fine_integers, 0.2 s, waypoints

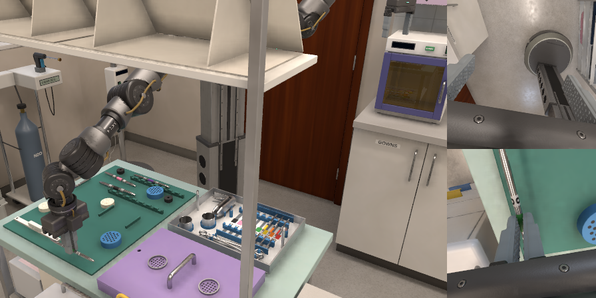R 369 -807 46, 0 0 -100, -43 90 0, 7. L 400 412 510, 0 0 -100, 0 -100 0, 110. Base. Camera 1314 -957 760, -75 50 -43, 55 83 1
36925,-80702,4580,6901,-30646,-28,659,39979,41162,50951,31412,18,-4,11000,0,0,0

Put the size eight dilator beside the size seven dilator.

37166,-80076,8725,6979,-30630,-34,0,39961,41157,50995,31415,19,2,11000,10,-4,-2
